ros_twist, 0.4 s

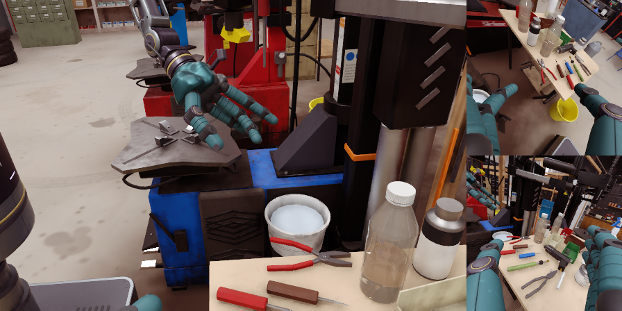R 665 -533 262, 76 64 -7, 63 -73 26, 202, tips 0 -119 232, 37 116 235, 0 116 235, -37 116 235. L 735 43 212, 52 -66 -55, -58 -74 34, 144, tips 0 91 232, 37 -164 206, 0 -81 235, -37 -164 206. Camera 706 -731 603, 2 87 -50, 100 -5 -6

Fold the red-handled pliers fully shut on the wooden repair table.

right_twist: {linear: {x: 0.000, y: -0.001, z: 0.000}, angular: {x: 0.00, y: 0.00, z: 0.00}}
right_gripper: {position: 0.202}
right_thumb: {thumb_x: 0.000, thumb_y: 0.000, thumb_z: 0.000}
right_index: {index_x: 0.000, index_y: 0.000, index_z: 0.000}
right_middle: {middle_x: 0.000, middle_y: 0.000, middle_z: 0.000}
right_ring: {ring_x: 0.000, ring_y: 0.000, ring_z: 0.000}
left_twist: {linear: {x: 0.025, y: -0.109, z: -0.048}, angular: {x: 0.26, y: 0.18, z: 0.17}}
left_gripper: {position: 0.119}
left_thumb: {thumb_x: 0.000, thumb_y: -0.013, thumb_z: 0.001}
left_index: {index_x: 0.000, index_y: 0.008, index_z: 0.009}
left_middle: {middle_x: 0.000, middle_y: 0.023, middle_z: 0.000}
left_ring: {ring_x: 0.000, ring_y: 0.008, ring_z: 0.009}
